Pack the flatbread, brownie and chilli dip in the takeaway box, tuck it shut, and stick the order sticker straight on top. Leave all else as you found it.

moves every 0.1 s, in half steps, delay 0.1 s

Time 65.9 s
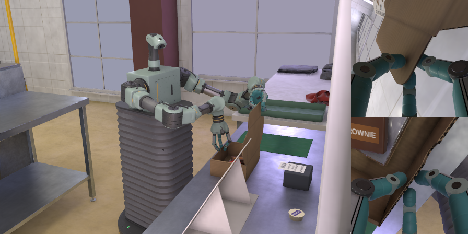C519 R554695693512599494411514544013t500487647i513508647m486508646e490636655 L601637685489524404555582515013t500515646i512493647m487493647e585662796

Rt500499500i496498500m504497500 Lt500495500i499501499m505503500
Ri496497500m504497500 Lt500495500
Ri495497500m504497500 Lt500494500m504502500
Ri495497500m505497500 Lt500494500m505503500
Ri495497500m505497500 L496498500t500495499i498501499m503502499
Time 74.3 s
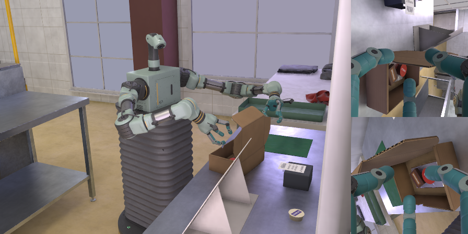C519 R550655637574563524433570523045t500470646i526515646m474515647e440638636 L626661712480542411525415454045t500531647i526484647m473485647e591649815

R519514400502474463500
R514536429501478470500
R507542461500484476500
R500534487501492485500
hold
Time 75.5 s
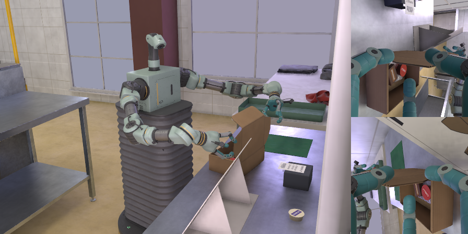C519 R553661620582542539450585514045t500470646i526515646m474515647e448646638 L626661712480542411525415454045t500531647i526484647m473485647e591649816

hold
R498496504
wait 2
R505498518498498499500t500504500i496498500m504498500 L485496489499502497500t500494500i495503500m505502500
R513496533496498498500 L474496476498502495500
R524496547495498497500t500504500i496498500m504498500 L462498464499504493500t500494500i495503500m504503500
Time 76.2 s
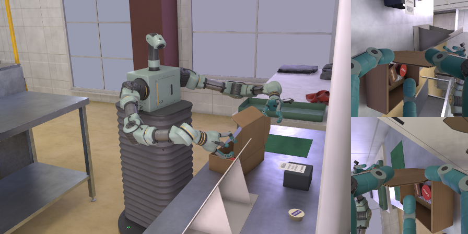C519 R554661620582542539450585513044t500470646i526515646m474515647e448646638 L626660711480542411525415454044t500530647i526485647m474485647e591649815

R529496551495498497500t500504500i496498500m504497500 L459498461t500494500i495503500m504503500
R530498550t500504500i496498500m504497500 L462496460499502497500t500494500i495503500m504503500
R525498541t500504500i496497500m504497500 L468496465t500494500i495503500m505502500
R515496525t500504500i496497500m505498500 L479498479t500494500i495503500m505502500
R507496512t500504500i496497500m505498500 L489498490t500494500i495503500m505503500
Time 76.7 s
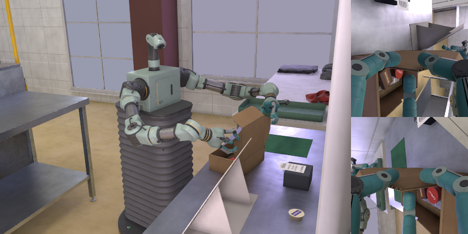C519 R560661630582542539451586510030t500477646i520512647m480511647e450649639 L618660702480542412521414454026t500520647i518489647m481489647e591651812

Rt500504500i496498500m505498500 Lt500494500i495503500m505503500
Rt500504500i496498500m504497500 Lt500494500i495503500m505503500
Rt500504500i496498500m504497500 Lt500494500i495503500m505503500
Rt500504500i496498500m504497500 Lt500494500i495504500m505503500
Rt500504501i496497500m505497500 Lt500499499i495504499m505503499
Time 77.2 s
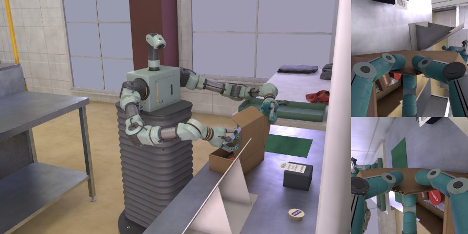C519 R561661632582542539451586510017t500483646i515508647m486508647e450649640 L617660701480542411521414454010t500511647i511493647m487493647e590652811

Rt500504501i496497500m501500500 Li494504499m500500499
Rt500504500i495497500 Lt500494497i495502497m506504497
Rt500500499i495498500 L497496501t500487494i488506492m514508492
Ri495498500m500500499 Lt500481491i482510486m521512486
Rt500499500i495497500 Lt500482490i480511485m523513484
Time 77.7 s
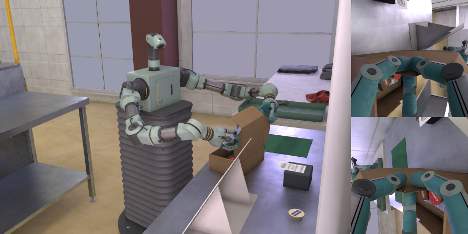C519 R561661632582542539451586510009t500488647i509505647m487507647e450649640 L617661701480542412521414454003t500508646i506497646m489493647e590652811

Rt500505499i495497497m507496497
Rt500512495i488493491m515491492
Rt500517491i481490485m522487486
Rt500515491i481490485m522488485
Rt500514492m521488486 L501498503
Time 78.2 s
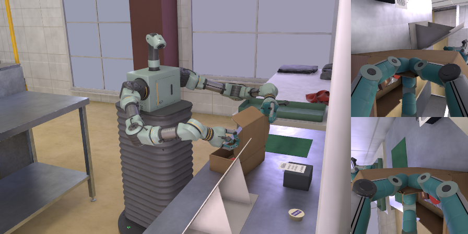C519 R561661632582542539451586510001t500491645i505502645m490506646e451649640 L616660701480542412521414454000t500506646i505496646m490493646e591651811

hold
hold
R496496500
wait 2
R488496507505508504500 L490496511502492505500
R480496515512514508500 L482496516505486513500
R472496527518522513500 L467496522508478521500
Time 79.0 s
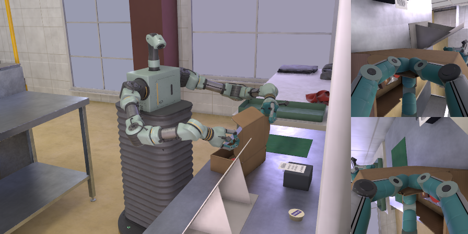C519 R561661632582543539450586511000t500492645i505502645m490506646e450649640 L616661701480542412522414454000t500506646i505497646m490493646e590652811

R468496536524526516500 L457496521509474527500
R470496544527530517500 L449498518510470531500
R477496549530530516500i480491486 L447498510509470533500m520513486
R486498553531530515500m518488487 L445500500509470533500
R494498555531528515500 L446500492509472533500
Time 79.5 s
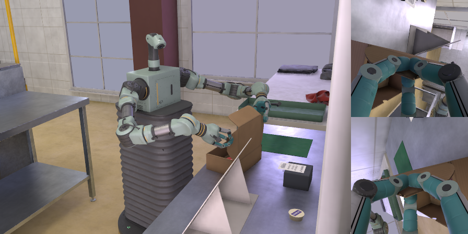C519 R555661638584546530445575536000t500492645i506501645m493506645e439650638 L609661706490546412548424455000t500506646i506498646m492493645e589652821

R501500554533528515500 L448500489508472535500
R503502550533528514500i480491486 L451504486505472536500i481510486
R505504546533528514500e511516505 L457506484504472537500
R505506545534526512500m520488485 L459508485504474537500m521514485
R504508542536526513500 L463510485504474537500
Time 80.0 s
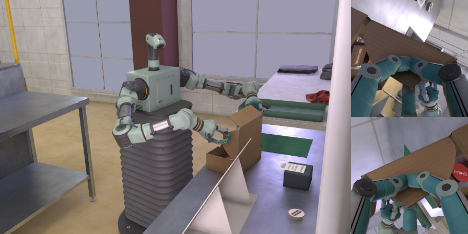C519 R554661648585549521451558565002t500492645i506499645m491506647e436650638 L599661704498549413575443466001t500506646i506499645m490493647e589653822

R505510540536524513500 L463512485503474537500
R503512539537524511500i480493487 L464512487503474537500t500483490m523515483
R501516540537522511500 L462516491502476538500
R495524544535522510500 L461524495500478538500
R489532546533518509500 L455532501500482533500
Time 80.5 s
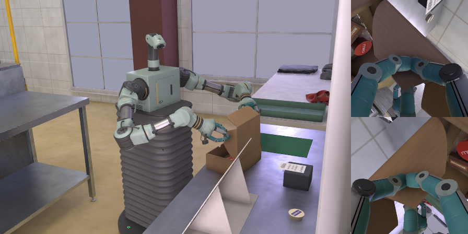C519 R554663654585551515464534587004t500490645i506498644m489509648e437654640 L593662703504551414593466485003t500507646i506500645m489489648e588657819

R480544546523510507500 L454544509500490522500
R474554541512500503500i481495488 L455554516501500512500
R472564535499490502500 L460564519502510501500
R475566530494486499500 L467566518503514495500
R485550522 L478548509
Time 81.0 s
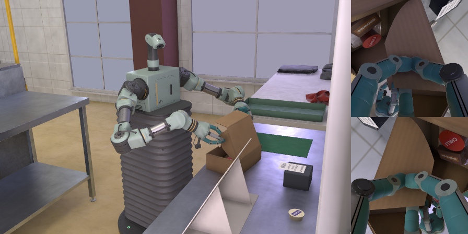C519 R548670661585551513472522594005t500489645i505497643m490511648e432660642 L585670707506551414597478494003t500508646i505500644m490487648e584664823

R493526514 L484524501501508498500
hold
R502504510501494503500 L490504498
R503504508
hold
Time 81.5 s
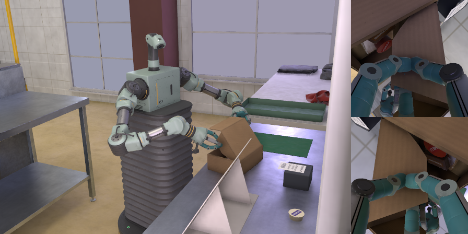C519 R546676662585551514470525592005t500489645i505498643m490511648e429663643 L583676709505551414596475491003t500508646i505499644m490487648e582667826

hold
R495514506490486498500t500514493i484496491m519484486 L492512503500514491500t500484492i484507490m519519485
R489520504478478494500t500511495i488498494m515486489 L494520508500524478500t500487493i488505493m515516488
R488520501475474492500t500509496i491500496m512488491 L495520511499526473500t500490496i491503496m512515491
R494512499478478494500t500507497i493501497m510489493 L498512508500524478500t500492496i493502497m510513492
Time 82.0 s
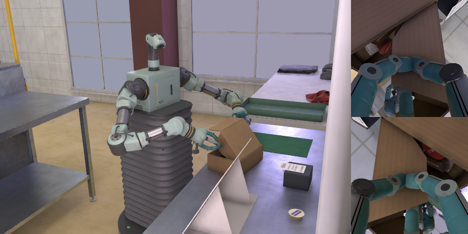C519 R545678662585551516465531588005t500489645i505498644m490511648e427662643 L583677710504551414594469486004t500508646i505499644m490487648e582666828

R497506501486484496500t500506498i495502498m509490494 L498506504502516487500t500493497i494501498m509512493
R501504503494492499500t500505499i496502499m508491495 Lt500493497i495501498m509511494
Rt500504499m507492495 Lt500494498i496500499m508510495
R502502505i497502500 Lt500495498i497500499m508510495
Rt500503499m507492496 Lm507509495
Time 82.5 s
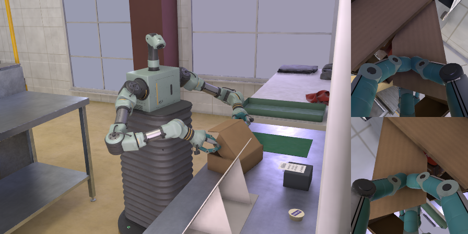C519 R544679662585550517459541581006t500489646i505500644m487511648e425661643 L584679711502551414588459478005t500508647i506499645m488488649e582665831

Rm507493496 Li497500499
R500502504t500499500i502504501m503495497 Lt500495498
R498504504t500491501i510509502m497499498 Li498500499
R496508505t500487501i515511502m493502498
R488508506t500486501i515511502m492503499 Lt500496498
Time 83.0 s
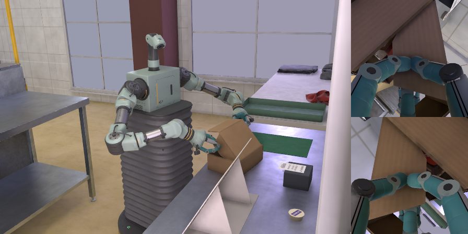C519 R544679662584551518458541581009t500488646i508502645m486510648e425661643 L584679711501551414588459477005t500508647i506498645m487489649e582664831

R474508512t500491500i512510501 L495500497500502500500
R460506519t500497500i508507500 Lm507507496
R447504510i502502500m499501500
R436498494t500501500i499499500e438472499 L496500500
R428490466
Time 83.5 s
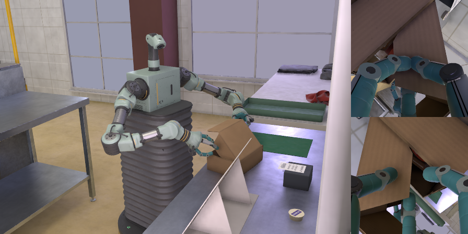C519 R539681664584551519458541581037t500474647i524514647m478512647e419661644 L584679711501551414588459477006t500509647i507499645m487490649e582665830

R426480447
R442466450499498502500i499499500
R464448468498498508500
R488428492495494520500
R505414509494492531500
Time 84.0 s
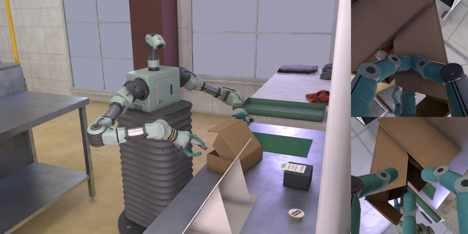C519 R524676655583552519457540580035t500475647i522513647m478513647e405650643 L583679711501551414588459477006t500509647i507499645m487490649e582665830

R519408525493492539500
R528412535492492540500
R539418543491492542500
R548426549492492540500
R556436555491492542500
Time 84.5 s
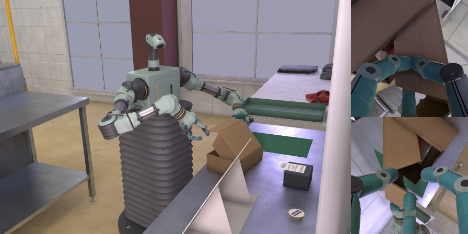C519 R528658660565573520442530576034t500475647i522513647m478513647e425638636 L583679711501551414588459477006t500509647i507499645m486491649e582665830

R560448560491490542500
R566458562491490542500
R570470562492492540500
R575480562492492540500
R575490562490492540500
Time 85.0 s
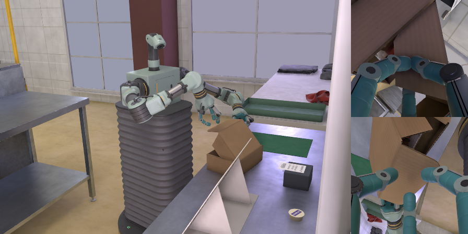C519 R542648673536591519430513570034t500475647i522513647m478513647e459620638 L583679711501551414588459477005t500509647i507499645m486491649e582665830

R577502561490492540500
R575512560490492540500
R575522556492492540500
R571530551493492539500
R554534541494494531500
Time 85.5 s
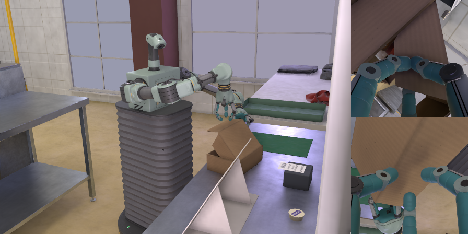C519 R559649686503599514424493564034t500475647i522513647m478513647e491606657 L583679711501551414588459477005t500509647i507499645m486491649e582665830

R535534528494496522500
R515536511
R504536502498498504500
R496526498
R496512498
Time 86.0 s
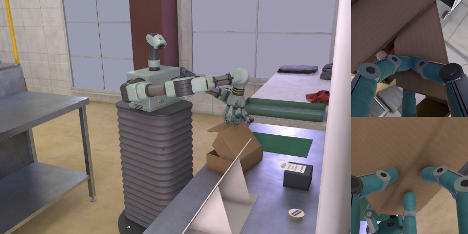C519 R567658692486598511424482562035t500475647i522513647m478513647e505606671 L584679711501551414588459477005t500509647i507498645m486491649e582665830

Rm500499500
Ri500499500
hold
Rm501499500
Ri500498500
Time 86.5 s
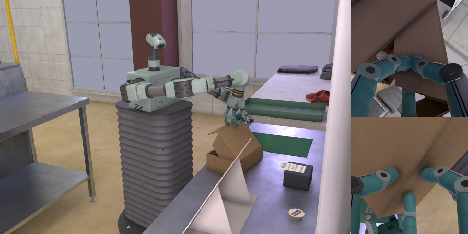C519 R567659692486598511424482562035t500475647i522513646m478513647e505606671 L583679711501551414588459477005t500508647i507498645m486490649e582665830

Rm501498499 Lt500501499i501497500m504504497
L497498501t500510500i509493501m497500498
L496502505t500516500i514490501m492498498
L492506512i514490501m491497498
Rm500499500 L480508524i509494501m492497499
L473508534t500503500m496498500
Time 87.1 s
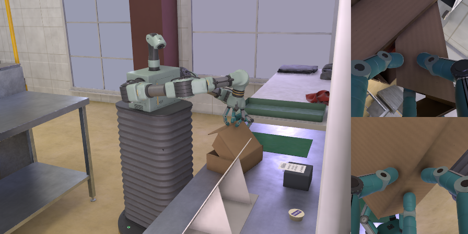C519 R567659692486598511424482562034t500475647i521513646m479512646e505606671 L583680712501551414588459477027t500522647i518490646m481489647e582665831

Ri501498500 L479504550m499499500
L493498561
Ri501497501 L517490577m501500500
Rm500499501 L537482582
R496504500 L544472570507496503500
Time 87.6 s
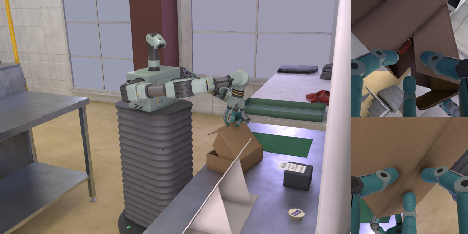C519 R567659692486598511424482562034t500475647i521513646m479512646e506606671 L581681723501551414588459477035t500525647i522488647m477487646e579662843

R491508500i501497500 L547466545514490509500
R488512501500502500500m499500500 L557462505524484514500e532462469
R487512498 L569466471530478516500
R487512498 L568476437534476516500
R489510499499502497500 L558492415536474517500
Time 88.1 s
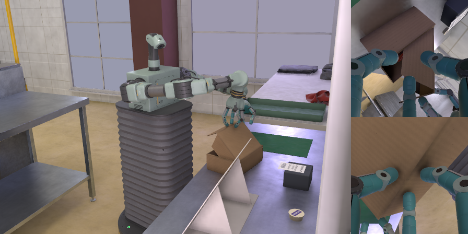C519 R565660693486598511424482563033t500475647i521512647m478512647e505608670 L594675731504561421593468480034t500525647i522488647m478487646e582651846

R489508499 L547504401536474517500
R492506498 L541510395536474517500
R494504499500502500500i503498501m501500500 L536516395534474516500
L534522396534474516500
Ri504499501 L531532402534474516500
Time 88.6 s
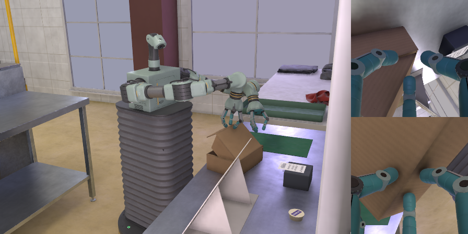C519 R564662693487598511425483563034t500475647i520512646m478513647e504609668 L606676710507581442599486493034t500525647i522488647m478487646e592647812

L529540407534476516500
Ri505499501 L519544432529480514500
L509542458520484509500
Rm501499499 L501528483512490503500
Ri504498500m501498499
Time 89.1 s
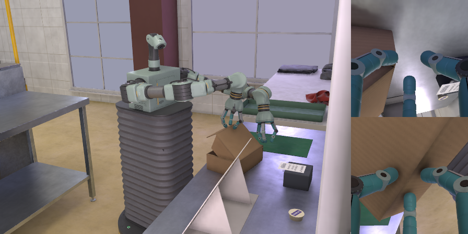C519 R564662693486598511425482564035t500475647i521513647m478514647e504609669 L612686693504593464600498508034t500525647i522488647m478487646e589641781

hold
R496500498m500499500
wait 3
Ri501498501 L496498498
hold
hold
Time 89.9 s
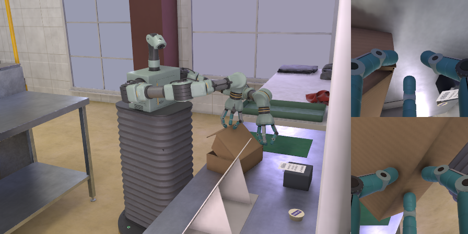C519 R564662693486598511425482564035t500475647i523512646m479513646e504609669 L612688692505594466600498510034t500525647i522488647m478487646e588641779

R491504505492500489500t500492499i509503500m491504500 L489520504t500509500i507496500m493496500
R487508509485500480500t500483500i518509500m482510500 L484542510t500513500i511493500m489494500
R484512515480500473500t500476500i528515499m472516499 L483550512i510494500
R483512516478500472500i527515497m479512499 L485538508
R482510518478500472500i521512497m490506500 L486520507
